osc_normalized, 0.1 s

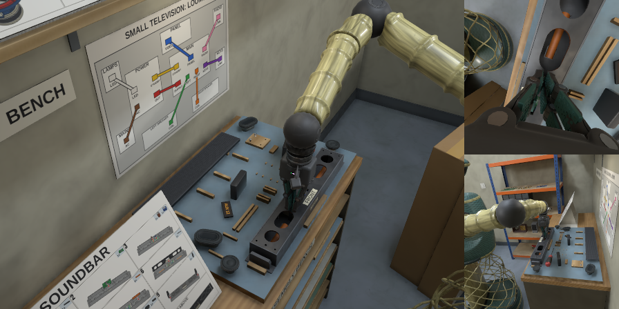R 622 -102 87, 0 0 -100, 95 -31 -1, 7. Base. Camera 631 727 897, 15 -77 -62, -98 -18 -1

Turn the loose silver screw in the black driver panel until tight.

[-0.011, 0.010, 0.000, 0.004, 0.001, -0.311, 1.00, 0.000, 0.000, 0.000]
